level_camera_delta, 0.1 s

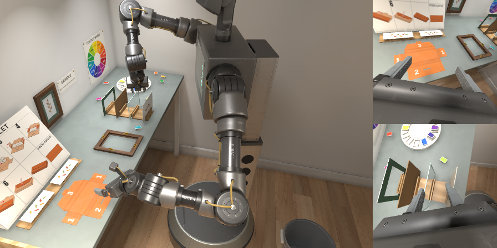R -243 790 1337, -9 83 55, 99 0 16, 52. L -264 820 705, -65 54 53, 64 2 77, 110. Base. Camera 961, 2 61 80, 100 -3 0

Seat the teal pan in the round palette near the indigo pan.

R502501446499493500500 L500500500
